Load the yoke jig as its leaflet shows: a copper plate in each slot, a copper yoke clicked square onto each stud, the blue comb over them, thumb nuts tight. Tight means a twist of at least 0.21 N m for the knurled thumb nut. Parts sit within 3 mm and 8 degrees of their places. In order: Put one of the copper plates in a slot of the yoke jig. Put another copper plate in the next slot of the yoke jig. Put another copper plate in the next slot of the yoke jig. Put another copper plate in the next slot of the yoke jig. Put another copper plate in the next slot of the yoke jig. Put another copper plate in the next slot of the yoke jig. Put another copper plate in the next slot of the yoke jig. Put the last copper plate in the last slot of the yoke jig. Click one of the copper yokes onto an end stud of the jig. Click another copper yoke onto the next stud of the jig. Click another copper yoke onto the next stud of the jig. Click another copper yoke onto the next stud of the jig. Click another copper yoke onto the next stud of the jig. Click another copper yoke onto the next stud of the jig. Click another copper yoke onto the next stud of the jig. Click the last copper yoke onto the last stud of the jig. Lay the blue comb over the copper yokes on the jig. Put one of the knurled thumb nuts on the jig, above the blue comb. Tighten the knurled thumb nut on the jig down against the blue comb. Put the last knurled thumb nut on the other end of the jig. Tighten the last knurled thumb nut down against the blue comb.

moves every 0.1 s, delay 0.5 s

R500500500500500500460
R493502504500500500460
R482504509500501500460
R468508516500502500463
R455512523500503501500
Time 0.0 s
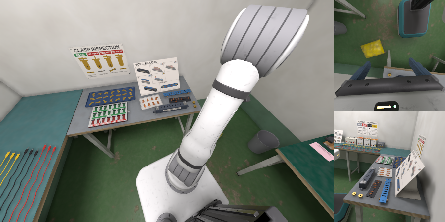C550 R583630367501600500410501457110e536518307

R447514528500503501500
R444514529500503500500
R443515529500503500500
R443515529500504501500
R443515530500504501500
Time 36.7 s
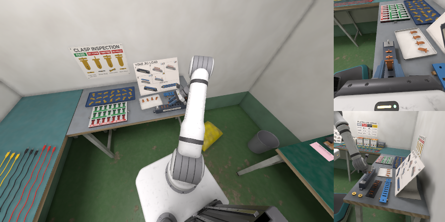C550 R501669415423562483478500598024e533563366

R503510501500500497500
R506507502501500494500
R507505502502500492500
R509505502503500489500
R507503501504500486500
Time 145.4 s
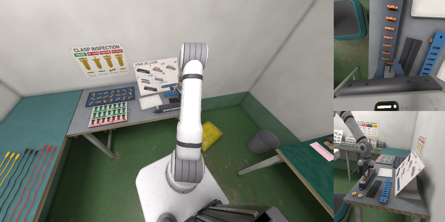C550 R526669423500600500467500594025e521547356

R500500500
R500503500
R501506499
R500507499
R500505499
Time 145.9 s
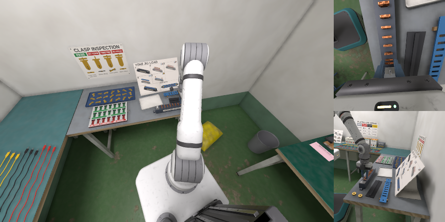C550 R527672422500600500478500598025e521547357

R500503500
hold
hold
hold
hold
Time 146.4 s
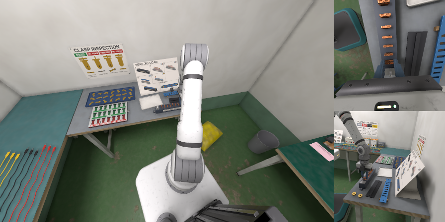C550 R527675421500600500478500598025e521549358

R500503500
R500506500
R500505500
hold
hold
R500500500
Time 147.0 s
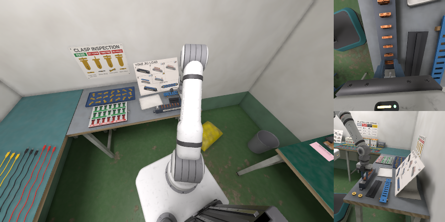C550 R527675422500600500478500598025e521549358

R500496501
hold
R500497500
hold
hold
R500502500
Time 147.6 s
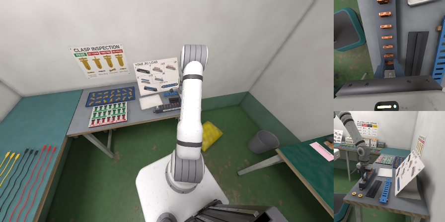C550 R527676422500600500478500598025e521549358

R500504500500500500510
hold
hold
hold
hold
hold
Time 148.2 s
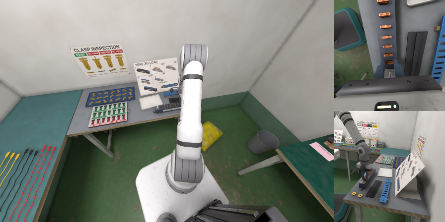C550 R527676422500600500478500598025e521549359

R500489501
R500478506500499500525
R498477524
R496485544
R495494557
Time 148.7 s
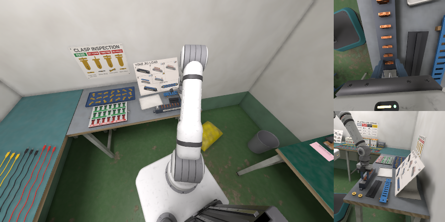C550 R527676422500600500478500598035e521550359

R496499561
R496500561
R495502560
R495512551
R497524540501499500500
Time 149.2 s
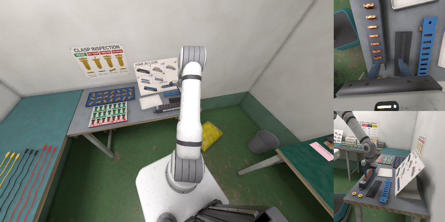C550 R525668438500600500477500597060e520555363

R499530523
R500529508
R500517500
hold
hold
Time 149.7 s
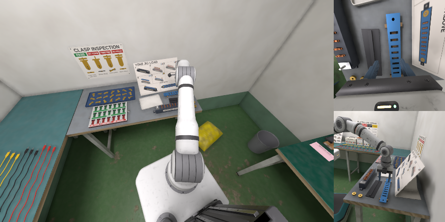C550 R523672466500600499477501597060e519587378

hold
R500507500500501500500
R501514500
R501516500
R500513500
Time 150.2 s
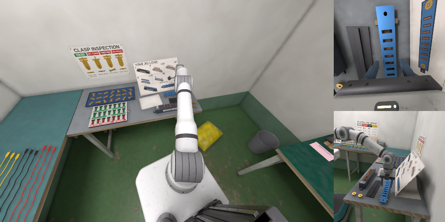C550 R523680468500600500476500597060e519594379

R500507500
hold
hold
R500499500500500500493
hold
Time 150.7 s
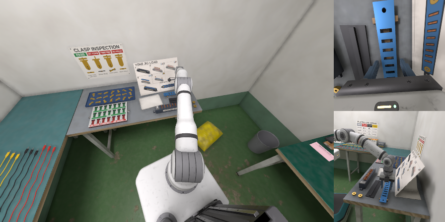C550 R523686468500600500477500597060e519599380

hold
R500500499500500500493
hold
R500499500500500500493
hold
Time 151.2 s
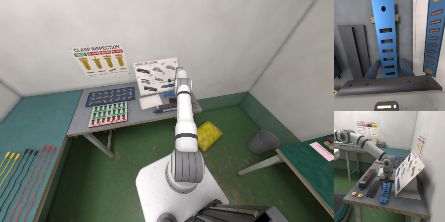C550 R523687469500600500477500597053e519599380

hold
hold
R500500500500500500493
R500500500500500500504
hold
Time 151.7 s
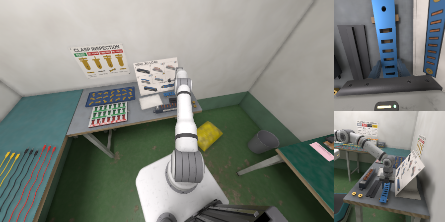C550 R523687468500600500477500597044e519599380

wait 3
R500489500
R500477499
R499464497
R498460492
R493465479
R488476463
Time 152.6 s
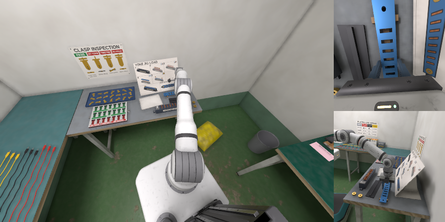C550 R523685468500600500477500597044e519599380

R485486450500501500500
R483494445
R482499442
R482500442
R483499443
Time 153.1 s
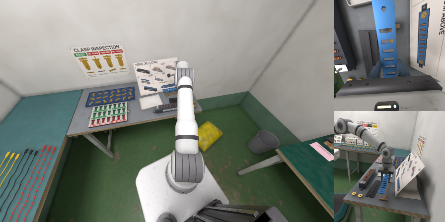C550 R520669460500600500477500597044e517575373

R483499446
R487503459
R492506474
R497506488
hold
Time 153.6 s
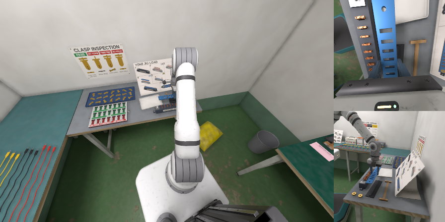C550 R511668430500600501478499598044e513549358

hold
hold
R500502500
R500505500
R500507500
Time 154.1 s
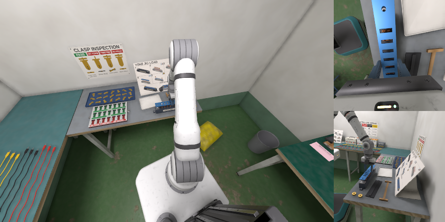C550 R507670417500600500478500598044e511544353

R500506500
hold
hold
hold
R500505500
R500510500
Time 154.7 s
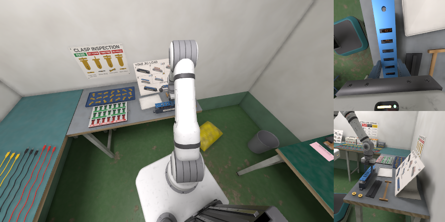C550 R507672417500600500478500598044e510545355

R500511500
R500508500
R501505500
hold
hold
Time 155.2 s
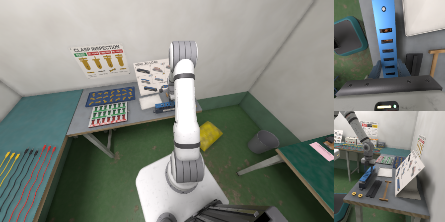C550 R507674417500600500478500598044e510547356

R500501499500500501510
hold
hold
hold
hold
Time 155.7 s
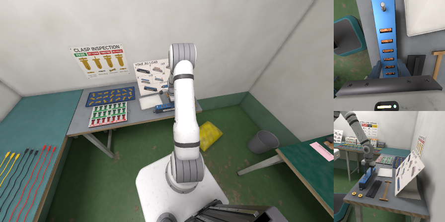C550 R507677418500600500478500598044e510548357

hold
R500489501
R502478501500497500488
R511475504500486500500
R521480507500474500500
R529489511500465500500
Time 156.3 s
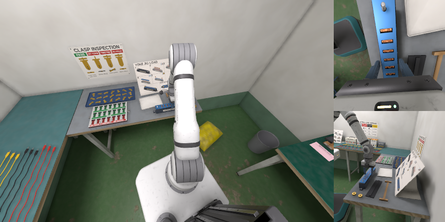C550 R507677417500600500478500598054e510548357

R533496512500460500500
R535500512500458500500
R535500512500457500500
R534500512500457500500
R534500512501457500500
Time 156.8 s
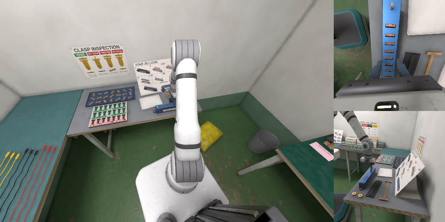C550 R513668419500600500453500588042e515544354

R535500512501457500500
R535500512501457500500
R534500513500457500500
R534501512500457499500
R534501512501457499500
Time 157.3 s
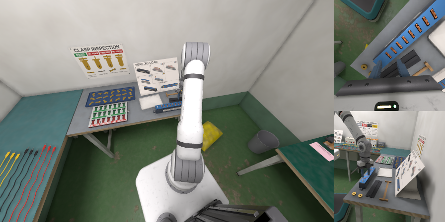C550 R532667426500600500404500529042e525548357

R533503511501459500500
R526516509500469500500
R517530506500479500500
R507533503501489500500
R502526501
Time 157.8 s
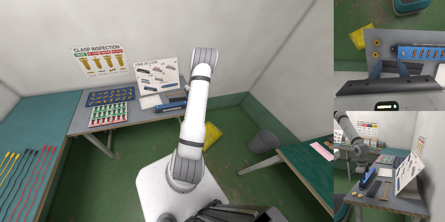C550 R550668432500600500412500452042e534554360

R500515499
hold
hold
hold
hold
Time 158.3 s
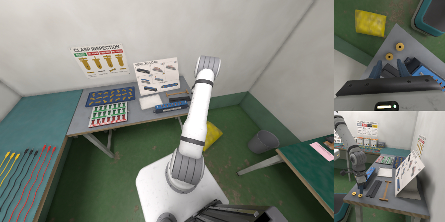C550 R560679436499600500440500420042e540565365

R500507500
R500515500
R500517499
R500514499
R500508499
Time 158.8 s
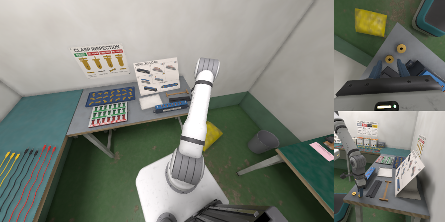C550 R560682436500600500440500420042e540565366

hold
hold
R499499500500500500493
hold
hold
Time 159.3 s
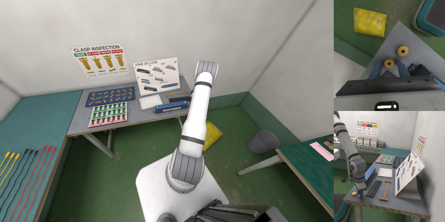C550 R560689436500600500440500420042e540570368

R500500500500500500493
hold
R500500500500500500493
hold
hold
hold
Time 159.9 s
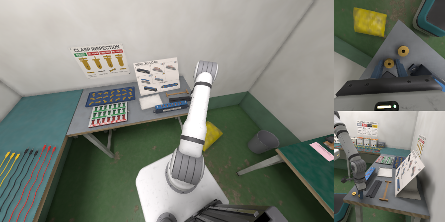C550 R560689436500600500440500420031e540570368

R500499500500500500493
R500499500500500500504
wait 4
R501488500
R501474500
R500461499
R498456499499497500500
R494458498499487500500
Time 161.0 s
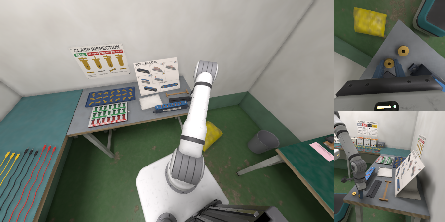C550 R560689436500600500440500420027e540570368

R489464495500475500500
R483477491500462500500
R480489489500453500500
R479495489500450500500
R478495489500450500500
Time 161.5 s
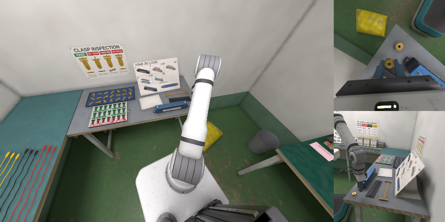C550 R559670435500600500447500415027e538558362

R478495488500450501500
R478496488500450501500
R479495489500452501500
R481496490500456500500
R486498493501466500500
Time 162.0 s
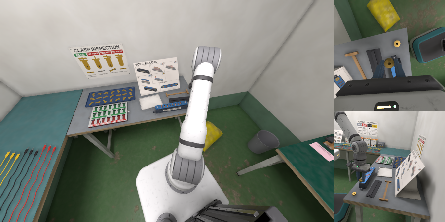C550 R548663430501600500527500404027e532549357

R491500495500478500500
R496500497500489501500
hold
R500500500
hold
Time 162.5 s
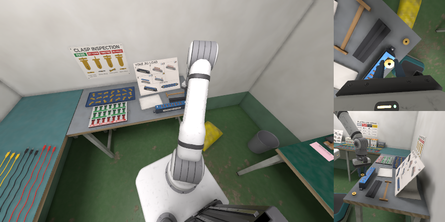C550 R538661425500600500589500454027e527544353

R500501500
R500508499
R499516499
R499518499
R500516500
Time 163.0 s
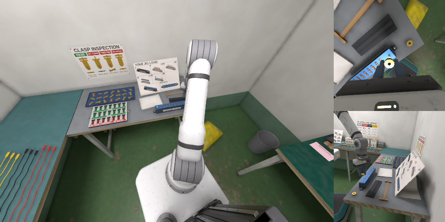C550 R537661424499600500593501463027e526544353

R500512500
R500510500
hold
hold
R500505500
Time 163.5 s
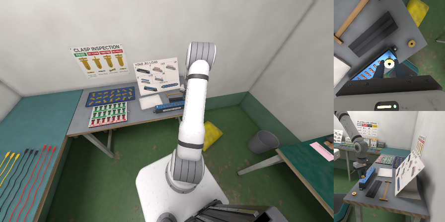C550 R537668424499600500593500463027e527547356

R500509500500504499500
R500507500500524499500
R500502500500546500500
R500499501500558500500
R501499501500560500500
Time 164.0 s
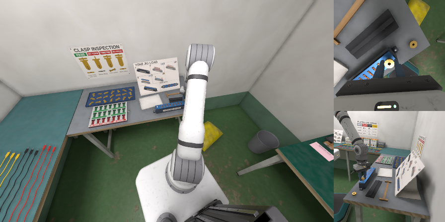C550 R537671424499600500593501463027e527549358

R501499500500560500500
R501499500500560500500
R501499500499560500500
R501499499499560500500
R501499499499560499500
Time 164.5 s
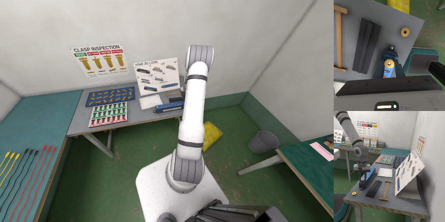C550 R537673424500600500538500408027e527550358

R501499499499560499500
R501499498499560500500
R501499498499560500500
R500499498499560500500
R500499498499560500500
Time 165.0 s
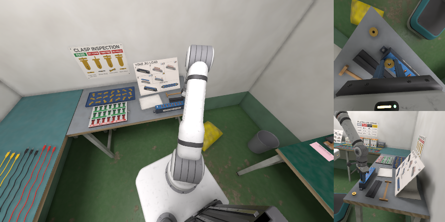C550 R537674424500600500434500425027e527550358

R500499498499560500500
R499499498499560500500
R499499498500560500500
R499499498500560500500
R498498498499560500500
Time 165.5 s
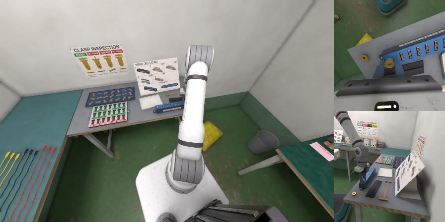C550 R537674424500600500403500526027e527550358

R498498499499560501500
R498498499500559500500
R498498499500560500500
R498498500500560500500
R498498500500560501500
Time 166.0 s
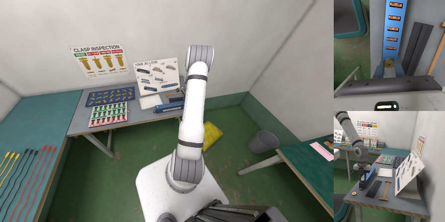C550 R537674424501600500481500598027e527550358

R499498500500560501500
R499498500500556500500
R499498501500538500500
R499498501500517500510
R499498501500505500507
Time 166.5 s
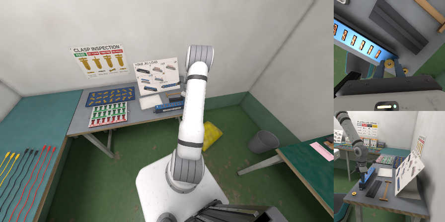C550 R537674424500600500579500561027e527550358

hold
hold
R501500499500496500500
R500500499500477500500
R500500500500455500500
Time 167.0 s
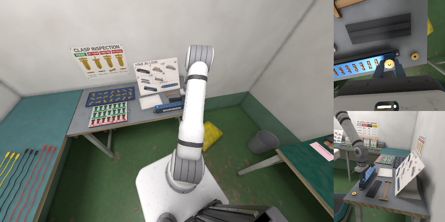C550 R537673424500600500600500507034e527550358

R500500500500445500500
R500500500500443501500
R500500500500443501500
R500500500500443500500
R500500500501443500500
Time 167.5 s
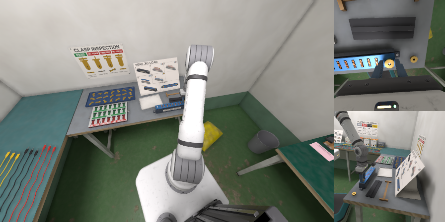C550 R537673424500600500592500540034e526550358

R500500500500443500500
R501499499500444500500
R500500500500444501500
R500500500500443501500
R500500500500443500500
